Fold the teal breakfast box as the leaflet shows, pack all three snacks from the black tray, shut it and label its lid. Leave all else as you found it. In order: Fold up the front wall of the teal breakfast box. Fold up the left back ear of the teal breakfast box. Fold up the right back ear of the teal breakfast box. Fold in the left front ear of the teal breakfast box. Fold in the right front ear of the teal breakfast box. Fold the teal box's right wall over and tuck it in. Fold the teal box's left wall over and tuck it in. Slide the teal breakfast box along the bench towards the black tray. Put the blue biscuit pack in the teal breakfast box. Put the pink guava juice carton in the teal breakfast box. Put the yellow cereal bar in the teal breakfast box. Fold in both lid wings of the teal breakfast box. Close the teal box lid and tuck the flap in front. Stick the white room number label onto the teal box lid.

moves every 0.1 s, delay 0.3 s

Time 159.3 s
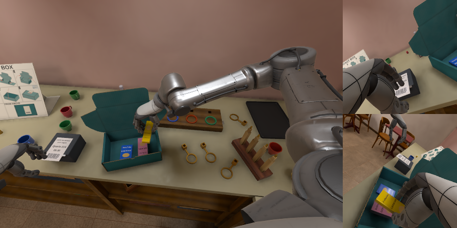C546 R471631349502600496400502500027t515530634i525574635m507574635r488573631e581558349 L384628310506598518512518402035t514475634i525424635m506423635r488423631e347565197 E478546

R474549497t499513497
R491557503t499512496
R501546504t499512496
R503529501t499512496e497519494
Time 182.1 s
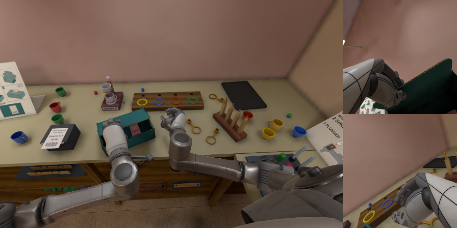C546 R492635376439546564568489572019t516533634i525568635m507569635r489569632e586633299 L445623346469562572531579446000t518454633i526441635m506440634r489439631e389618261 E478546

R473497542496479488500e500465547 L506544486516499508500m499499500e518527478
R472496542497478488500e496462546 L505545489517499509500t500500499i500499500r500499500
R471495542497478488500e492460545 L503539492514499507500t500500499i500499500m500499500r500499500
R471496541497479488500e486458545 L501528496510500505500t500503500i500496500m500496500r500495500e516514490
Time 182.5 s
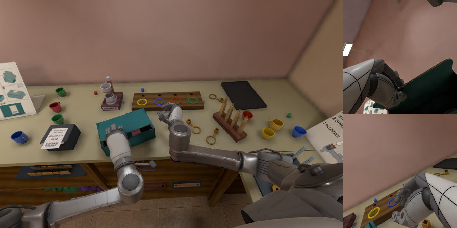C546 R486635384434552554556486582019t516533634i525568635m507569635r489569632e586626309 L447630343464552578527585456000t518456633i526440635m506439634r489439631e392622259 E478546

R468497538497479488500e479457543 L500517498505500503500t498510500i500492499m501491500r500493499e512512488
R463497532497479488500e471456541 L501507497501500500500t498513501i500488499m501486500r500489500e506507490
R458498523497479488500 L503497493495501495500t498512501i499487499m501486501r500490500
R454500512497479488500 L504488490487501491500i499493500m500494501r500494501
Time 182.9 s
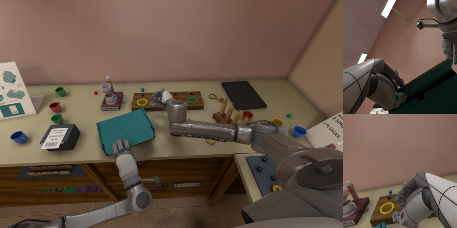C546 R473635401431566530525483595019t516533634i525568635m507569635r489569632e582610327 L448645340458530586518595475004t517457633i526438636m506437634r489436631e400631252 E478546

R451501498497479488500 L503476491477501487500i499499501m500501501r500498500e488498492
R451503489497479488500 L503467492471502485500t500502500m500504500e490496497
R452506484497479487500 L502463492470502485500m500503500e496496503
R454509481498479487500 L503464492472502485500i500501500r500501500e505498511
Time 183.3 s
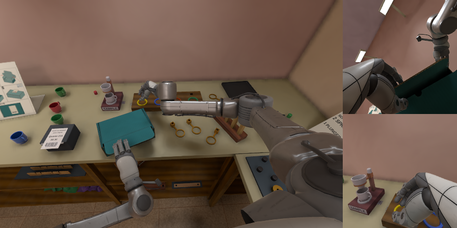C546 R456636411438579505491486599019t516533634i525568635m507569635r489569632e568592343 L450646337461539583523592468032t515471634i525424635m507422635r489424631e400633247 E478546

R457513479498479488500 L506466489473502486500i500501500m500501500e513499517
R459515478497480488500 L507472487475502488500e517499520
R461516478498480487500e427478489 L505481490479502490500r500501500e517499518
R467514478499483489500e439500483 L502491494485501493500e512500513
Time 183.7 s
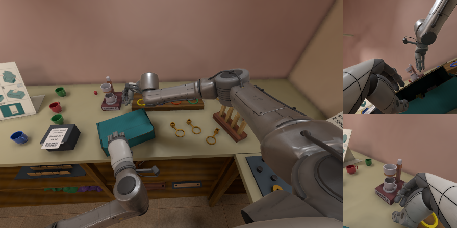C546 R438640406453587486462494592019t516533634i525568635m507569635r489569632e546575351 L451635334474575562538566436030t515472634i525426636m507425635r489424631e398632248 E478546

R482508484498491494500e467507487 L501496497493501496500
R497501494499497498500
R503498498
hold
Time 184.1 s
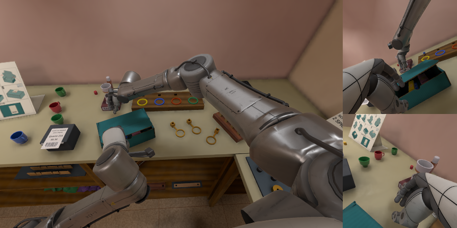C546 R420648395477593471434507575019t516533634i525568635m507569635r489569632e519566348 L454625329492595530545531416030t515472634i525426636m507426635r489426631e406632255 E478546

hold
hold
R501499497 L499499499
hold
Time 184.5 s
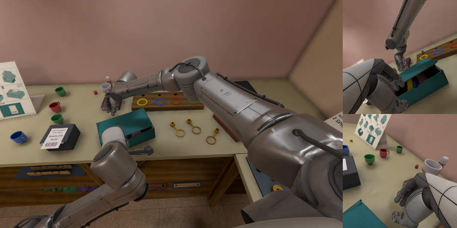C546 R419648394479593469432509573019t516533634i525568635m507569635r489569632e517566347 L454625328493595529545529415030t515472634i525426636m507426635r489426631e405632255 E478546

hold
R505504492501501500500 L500508498499500499500
R509509486501502500500 L499516498499501498500
R508506489 L498514502
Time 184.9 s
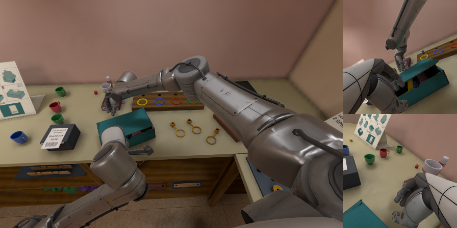C546 R419649394480593469432509573019t516533634i525568635m507569635r489569632e517566347 L454625328493595529545529415030t515472634i525426636m507426635r489426631e406632255 E478546

R503501495 L497507507
R501500497 L497508507502500501500
Rt499496501 L497512505503500501500
Rt499494502 L497515505504500502500m500492502
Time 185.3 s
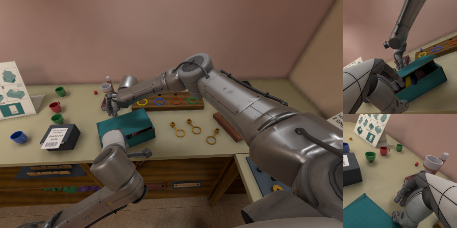C546 R421651391479593471434508574018t516534634i525568635m507569635r489569632e520565348 L453630329495596528545527415029t515472634i525426636m506428635r489426631e404633251 E478546

Rt498490502 L496518507504500502500m500490503r500498501e491499492
Rt498487503 L495520509505500502500m500488504r500496501
Rt497482504 L494521511506500502500i500496500m501485505
Rt496476505 L493522514506500503500m501483505r500493502
